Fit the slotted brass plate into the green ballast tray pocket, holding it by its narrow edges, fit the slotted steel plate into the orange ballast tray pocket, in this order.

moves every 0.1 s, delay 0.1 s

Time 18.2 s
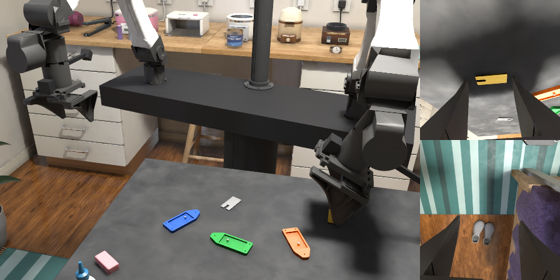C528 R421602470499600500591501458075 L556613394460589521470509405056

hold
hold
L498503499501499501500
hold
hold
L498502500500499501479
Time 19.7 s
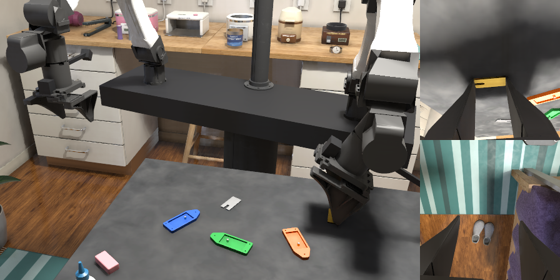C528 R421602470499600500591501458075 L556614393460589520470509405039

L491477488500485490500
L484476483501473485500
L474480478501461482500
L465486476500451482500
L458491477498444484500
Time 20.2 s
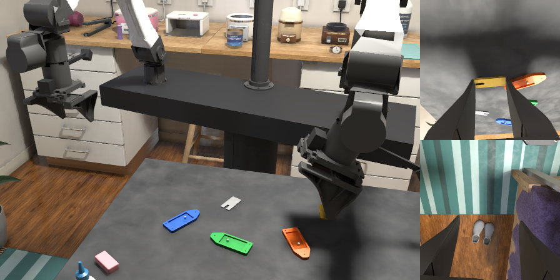C528 R421602470499600500591501458075 L549606386466594511489508401039

L453494479496440488500
L447496480493438492500
L441499481491437497500
L437501482490437502500
L435504483489439506500
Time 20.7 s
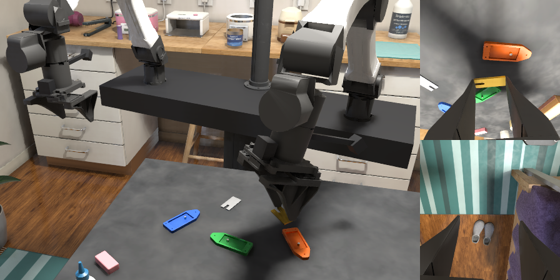C528 R421602470499600500591501458075 L529604380478597488548500412039

L443508485490447508500
L454511488491457509500
L471515491494469507500
L485516493
L492514493
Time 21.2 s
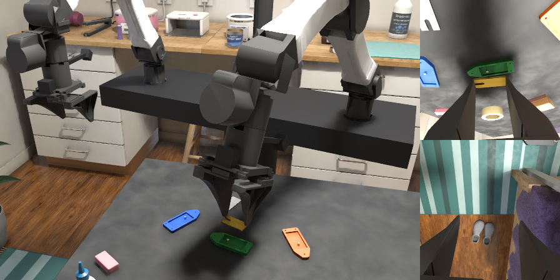C528 R421602470499600500591501458075 L511607377482594470584499446039

L496511495498494501500
hold
L498505496
hold
hold
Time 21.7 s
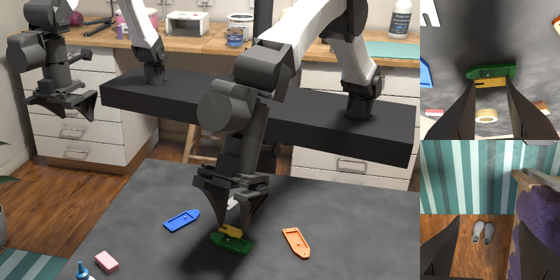C528 R421602470499600500591501458075 L510610376483593467588499452039

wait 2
L501505495498498499500
L503508492497497498500
L503510492
L503510493497497498500
L502509494
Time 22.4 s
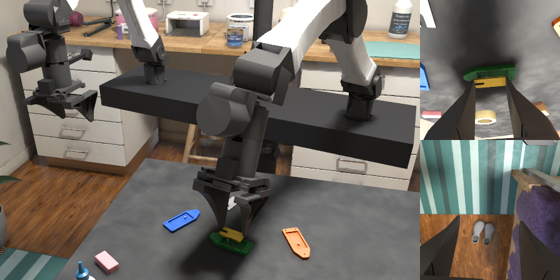C528 R421602470499600500591501458075 L511612375484593466588498453039

L501508496
hold
L499505497
hold
hold
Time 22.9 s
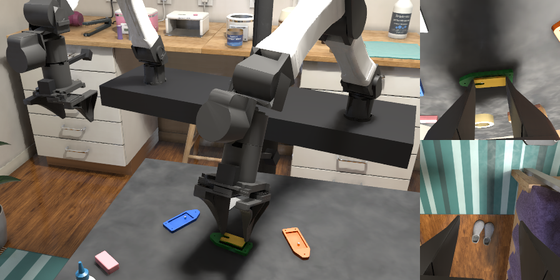C528 R421602470499600500591501458075 L512613374486593465589496454039

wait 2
L501496499
L501490499
L499490497499499501500
L498493495
L499500497
L500505498
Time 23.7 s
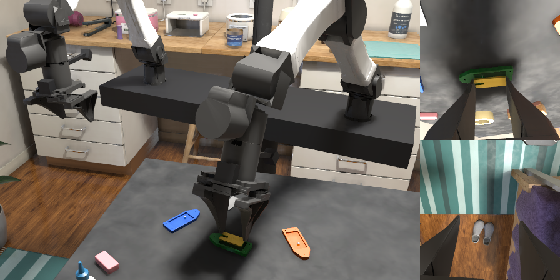C528 R421602470499600500591501458075 L511612373485592464589496454039

L501509501
L501510501
L500508500500499500500
L500507498
L499505498
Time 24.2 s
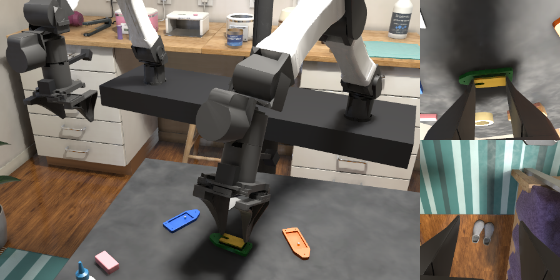C528 R421602470499600500591501458075 L511613374485592464589496454039

hold
L499503498
hold
L499503498499499500510
L499503498499499500505
L500503499500499500500
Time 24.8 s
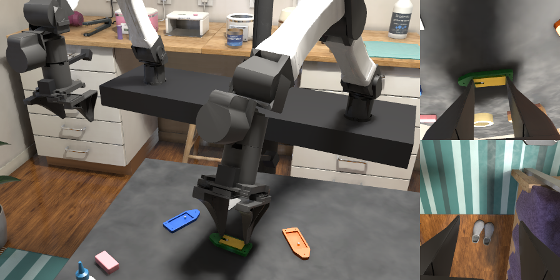C528 R421602470499600500591501458075 L511614373485592464589496454049

hold
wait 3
L498494502501501500500
L497484506502503500500
L497472515504505499500
L499466529507507498500
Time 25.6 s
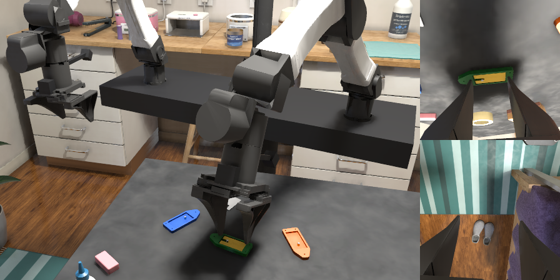C528 R421602470499600500591501458075 L510612373484592464588497454044

L501467546510509496500
L504474560513511494500
L508488569516512492500
L512499571516512491500
L511507558513511493500
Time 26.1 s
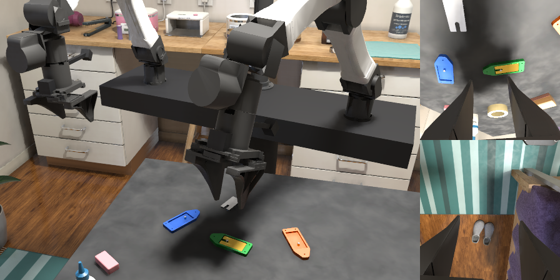C528 R421602470499600500591501458075 L509602389485595474583498444044

L508512542509508496500
L503515523
L499516510502503500500
L496513500
L495510497
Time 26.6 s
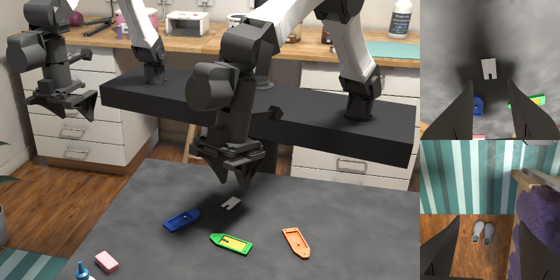C528 R421602470499600500591501458075 L513607403490599486579499438044

L496508497
L497506498
hold
hold
hold
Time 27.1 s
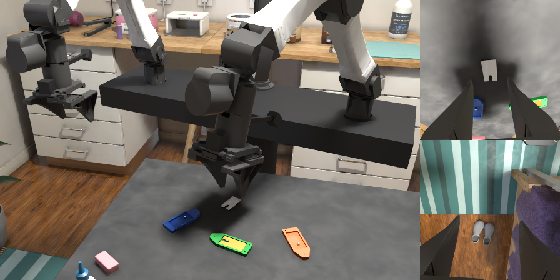C528 R421602470499600500591501458075 L512609402489598485578500438044

L499507500500501501492
L500512500
L501515500
L500516500500501500500
L499514500
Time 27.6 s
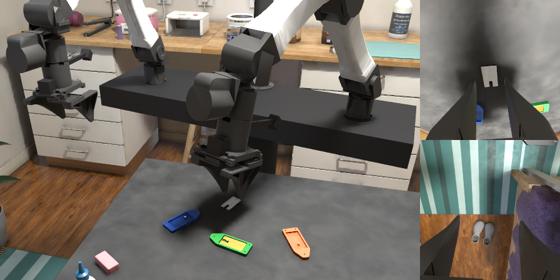C528 R421602470499600500591501458075 L513612403489598486579500438036

L499512500
L499510499500501501500
hold
hold
L498504499
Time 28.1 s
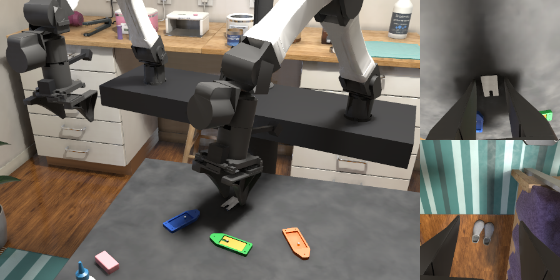C528 R421602470499600500591501458075 L514615403490599486579500438036

hold
hold
L498504499500501501479
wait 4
L498504499500501501494
hold
hold
L501493496500498500500
L505483492499493499500
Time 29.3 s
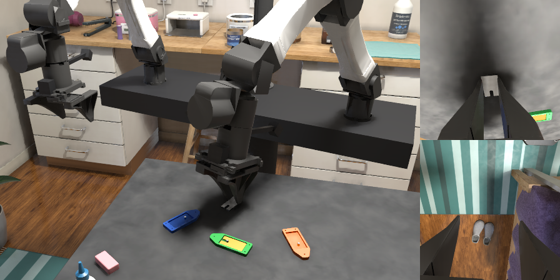C528 R421602470499600500591501458075 L514615403490598486578500438019

L513473481499483498500
L524469473501471497500
L537472465501459496500
L547480461502451495500
L554491462503447494500
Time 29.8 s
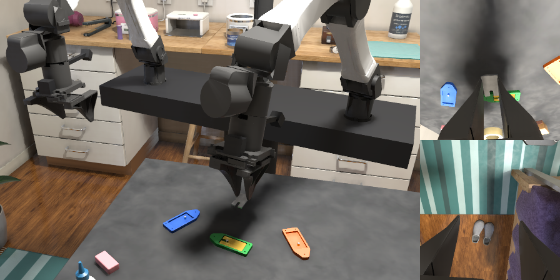C528 R421602470499600500591501458075 L518605392492598481591500459019

L554499463502447495500
L546507469501453496500
L535515477500463497500
L520518487500475498500
L508517493
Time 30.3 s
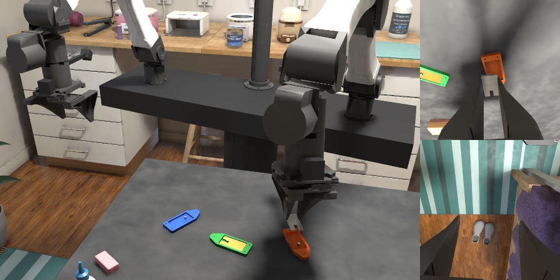C528 R421602470499600500591501458075 L536606378507598482599496515019

L502514497
L499511497
hold
L498505497
hold
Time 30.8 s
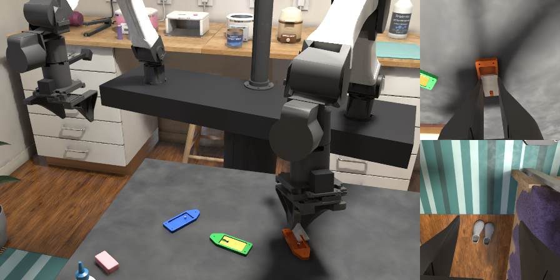C528 R421602470499600500591501458075 L536610378508598483598495521019

L499503498
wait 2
L497506499499501501500
L495509500500502501500
L495510500500503502500
L495510500
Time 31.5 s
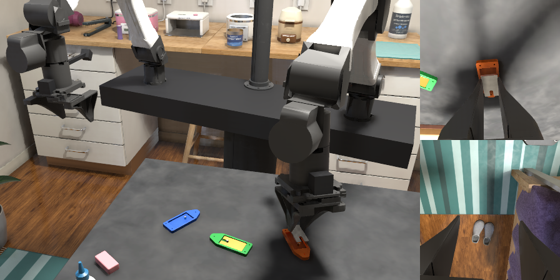C528 R421602470499600500591501458075 L536611378508598483598496521019

L496509500
L497507499
L497506499
L498505498
hold
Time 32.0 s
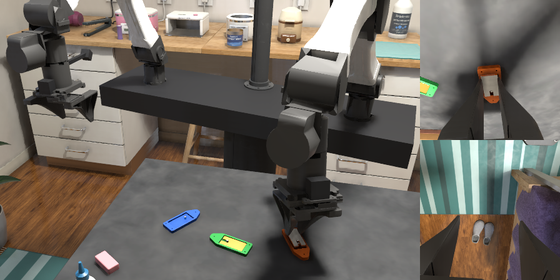C528 R421602470499600500591501458075 L535613379507598483598497519019

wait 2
L499496500
L500489500500501500500
L500487496499501500500
L501489494497501499500
L502498496
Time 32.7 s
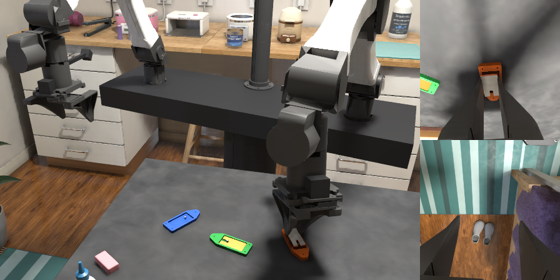C528 R421602470499600500591501458075 L535611378506598482598497519019

L503506500500501498500
L503509500
L501509499
L501509499
L501508499
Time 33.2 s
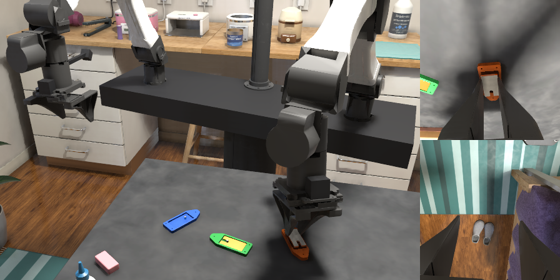C528 R421602470499600500591501458075 L536612378507598482598496519019

hold
hold
L500504498499500499510
L500504498499500499505
hold
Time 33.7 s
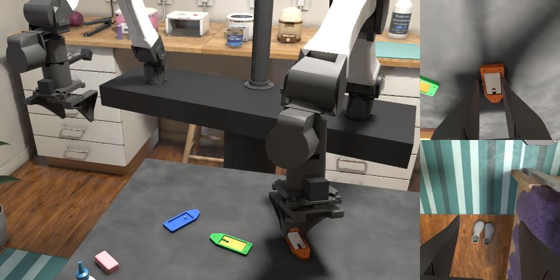C528 R421602470499600500591501458075 L535613378507598481598496519026

L501504500500500499500
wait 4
L502494500
L502483502
L506467507501500499500
L510453514
L515447525502500499500
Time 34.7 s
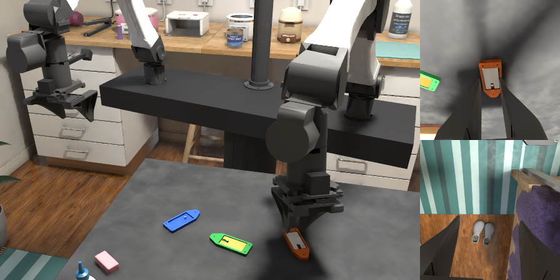C528 R421602470499600500591501458075 L535609378507598480598497519024

L518449535503500500500
L518461535
L515473530503500500500
L508484518
L504492510
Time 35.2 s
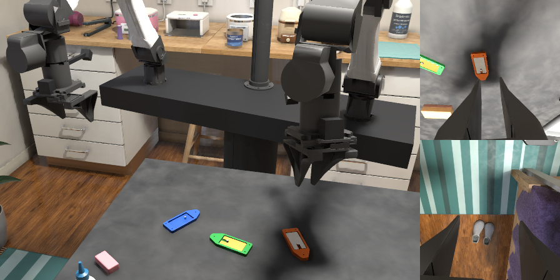C528 R421602470499600500591501458075 L541593387507598481598497519024

hold
hold
hold
hold
hold
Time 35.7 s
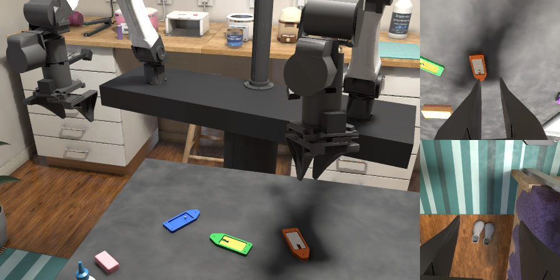C528 R421602470499600500591501458075 L541592388507598481598497519024

hold
hold
hold
hold
hold
